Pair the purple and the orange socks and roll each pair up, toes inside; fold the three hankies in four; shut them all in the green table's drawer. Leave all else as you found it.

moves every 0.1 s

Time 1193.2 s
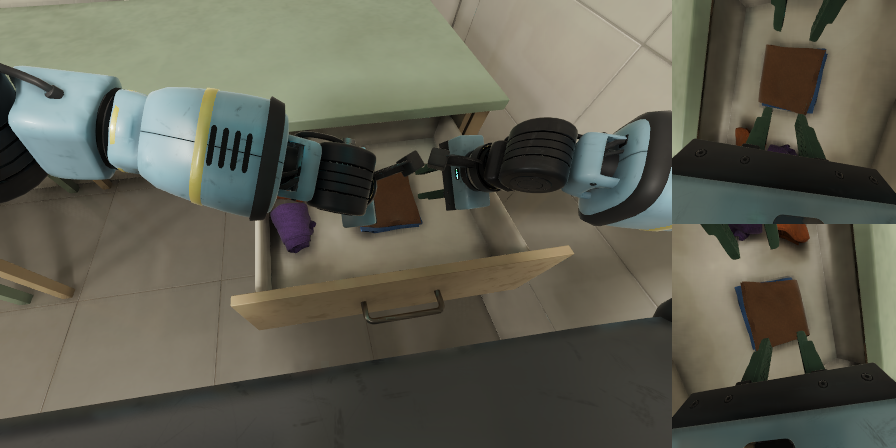C558 R534605339464580547488446583036e621551277 L505603333522581555512553416033e422531291 E492558

R506479509e502496498 L496469472493500500500e489474495
R505481508501500501507e502491499 L496475471492500499491e489479495
R504482508502500501500 L497482470492500499500
R504482508502500500503 L497489467492500499500
R504483508502500500500 L498494463491500499500
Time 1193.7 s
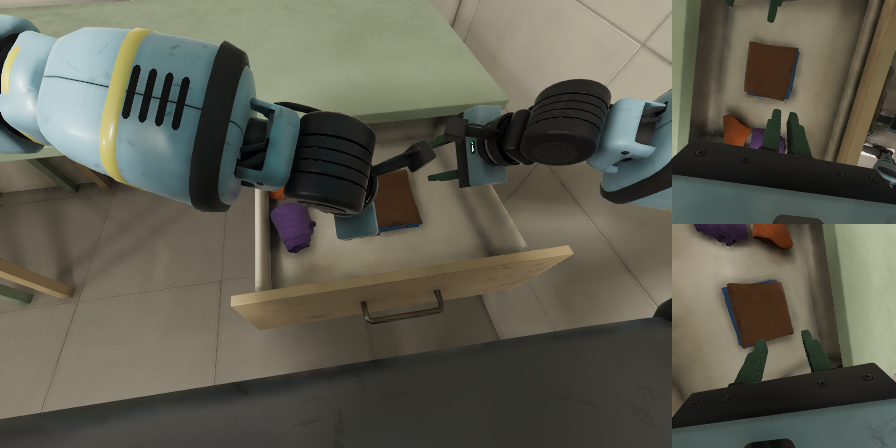C558 R537594344463578550488442581048e623547277 L503591315524588542513540409010e417521289 E492558

R503483509502500500503 L498499460489500499496
R503484509 L499501458489500499500e495499499
R503484508501500500504 L500502456488500499495e498498499
R502485508e499494502 L500501458488500499500
R502486507502500500500 L500502462488500499500
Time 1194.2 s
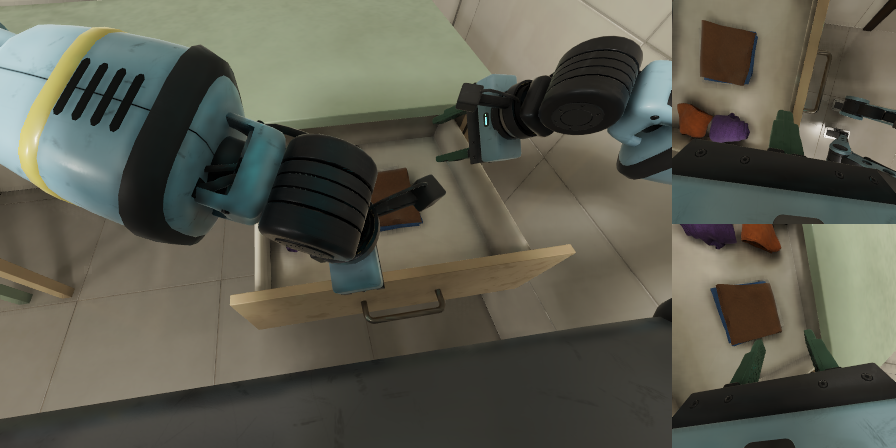C558 R539585349463577552488440579055e623545277 L503591292526594523514520403000e415520289 E492558

R501486508 L501502469492500498500
R502492506501500500503 L501508474495501499500
R502490507502500501500 L501510477496501499500
R501491506 L500513480497500500500
R501492506501500500500 L500515484497500500500
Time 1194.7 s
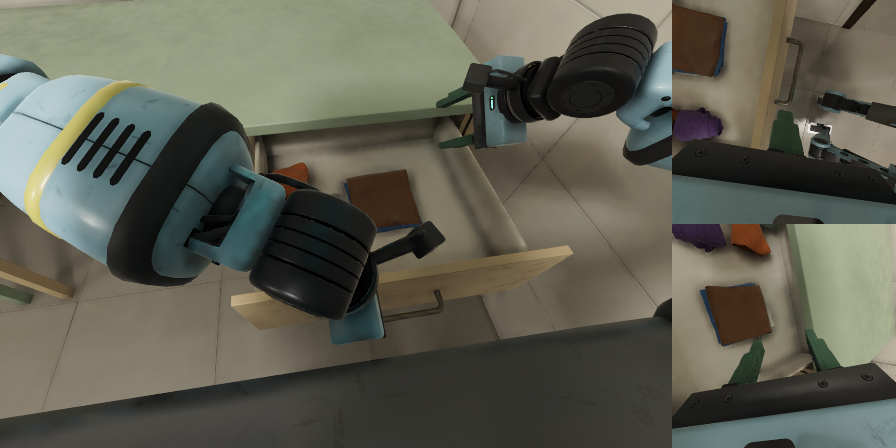C558 R539580352462575555489438578058e622543278 L503596279527595514513511402000e416524290 E492558

R501493505502500500500 L501516489497500500500
R501495504 L501517493
R501495503 L500516497500500500500
R501496503501500500500 L500517498502500500500
R500497502 L500519499
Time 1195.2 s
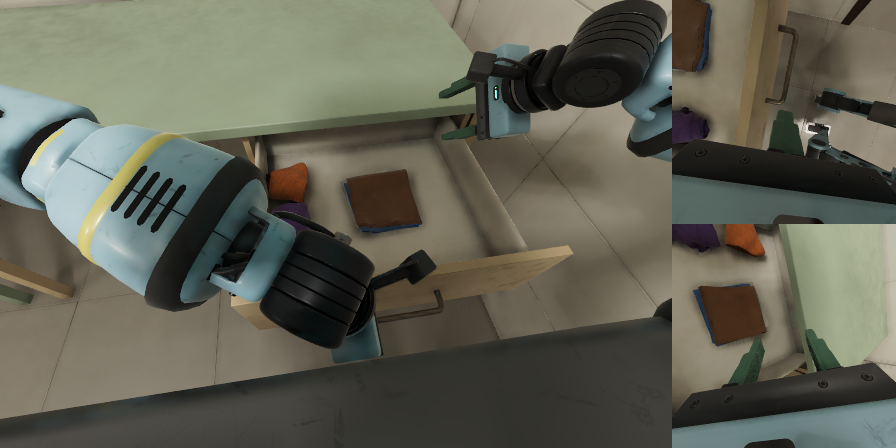C558 R540578354462574556489436576058e622542278 L504605277527595514513510401000e418530291 E492558

R501498502 L500521500502500500500
R501498501 L500520500
R500499501501500500500 L500512500
L500504500
R500500500
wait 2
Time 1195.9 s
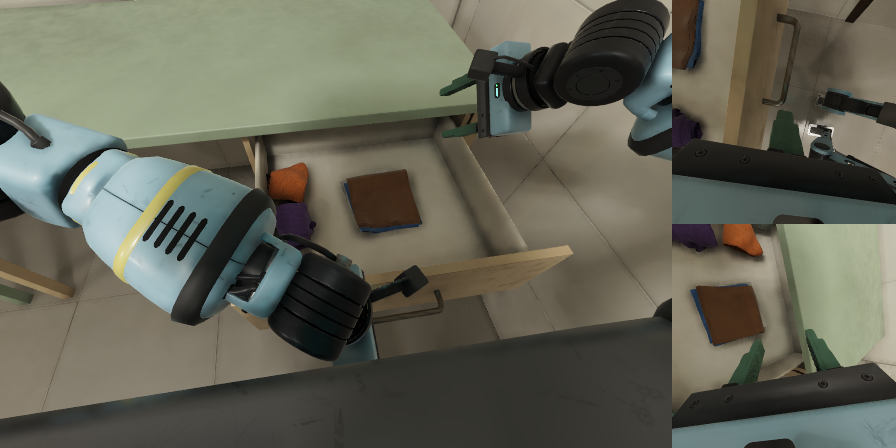C558 R540577355462573557489435575058e622542278 L504612277527595515513512402000e419536291 E492558

L500500503501500500500
L499500507502500500500
L499500509502500500500
L499500508502500500500
L499501508502500500500
